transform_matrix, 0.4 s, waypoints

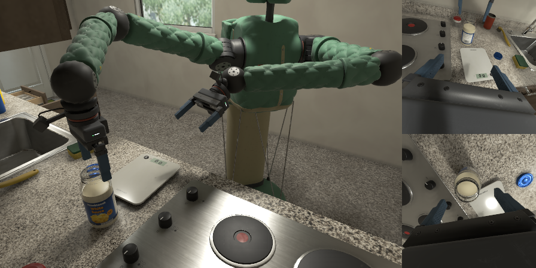R 801 -750 172, 0 1 -100, -86 -51 -1, 110. L 638 -489 185, 46 -78 -42, -86 -50 0, 110. Camera 1392 -593 556, -86 16 -48, 19 98 -2
right matrix: 0.509 -0.861 0.005 0.801 -0.861 -0.508 0.005 -0.750 -0.002 -0.007 -1.000 0.172; gripper: 0.110
left matrix: 0.211 -0.864 0.457 0.638 -0.361 -0.503 -0.785 -0.489 0.908 0.001 -0.418 0.185; gripper: 0.110

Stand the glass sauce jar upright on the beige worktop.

right matrix: 0.508 -0.861 0.006 0.732 -0.861 -0.508 0.005 -0.696 -0.002 -0.008 -1.000 0.194
left matrix: 0.210 -0.864 0.458 0.637 -0.359 -0.504 -0.785 -0.489 0.909 0.000 -0.416 0.186
